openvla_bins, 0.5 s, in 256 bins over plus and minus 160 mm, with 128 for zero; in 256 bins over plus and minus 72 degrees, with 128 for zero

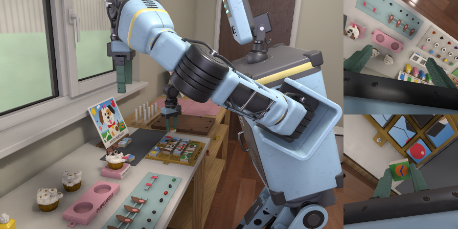R -2 75 1605, 2 96 27, -76 19 -62, 36. L -131 -86 829, -2 95 30, -1 30 -95, 110. Base. Camera 605, 2 -95 -30

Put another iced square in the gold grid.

205 147 76 126 203 152 80 128 128 128 128 128 128 255 128 128 128
